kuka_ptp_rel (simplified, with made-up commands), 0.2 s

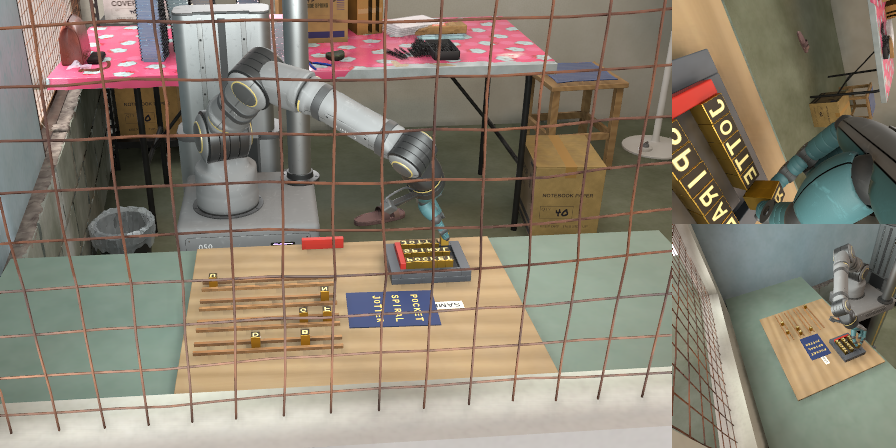R joints -18 44 38 75 12 70 -146, 343 405 64, 15 45 -88, -99 2 -16, 5, tips 12 27 104, 13 50 105, 6 38 52. Torso joints 484. Base. Camera 1624 114 743, -89 7 -45, 8 100 -1

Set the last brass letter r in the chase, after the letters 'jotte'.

PTP_REL {A1 -0.02, A2 0.28, A3 -0.04, A4 0.43, A5 -0.08, A6 -0.63, A7 -0.21}
GRIP(0.0)
